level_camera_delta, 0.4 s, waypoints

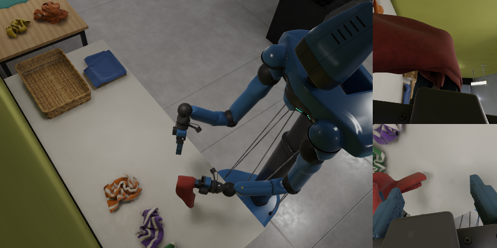R 75 1460 824, -8 89 -45, 2 45 89, 94. L 116 1483 634, -99 -2 14, 3 -99 12, 9. Base. Camera 2554, 7 83 55, 100 -8 0

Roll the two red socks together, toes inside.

R500500500 L500504500470501500491 B500500500
